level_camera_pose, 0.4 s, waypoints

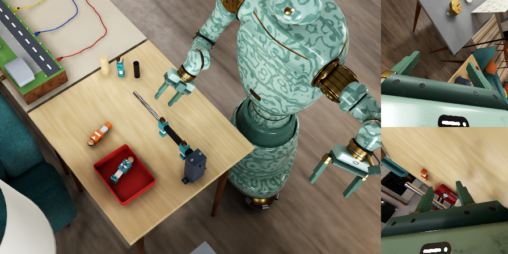R -25 1580 999, -59 72 -38, 80 58 -14, 52. L 463 1292 539, -43 77 -47, -90 -38 20, 110. Base. Camera 1688, 4 87 49, 100 -5 0
R494895500441572462580558486052 L616823385457577453410462520110 B500500500

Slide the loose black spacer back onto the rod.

R489898511439576477570565529049
